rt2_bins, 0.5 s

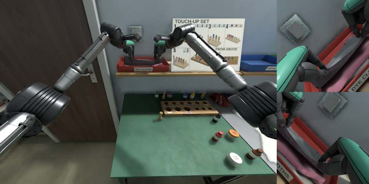R 742 -109 1123, 32 11 -94, 88 33 34, 0, tips 15 40 125, 17 53 126, 7 45 63, -10 43 56, -22 42 51. L 737 39 1127, 32 -12 -94, -89 29 -35, 0, tips 15 -40 126, 16 -54 126, 6 -45 63, -10 -43 56, -22 -42 51. Base. Head 0 28. Camera 154 0 1296, 81 0 -59, 0 -100 0

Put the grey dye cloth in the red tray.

0 123 128 118 120 148 130 255 128 128 128 128 128 128 128 128 128 128 128 128 128 128 128 123 127 119 135 149 126 255 128 128 128 128 128 128 128 128 128 128 128 128 128 128 128 128 128 128 128 128
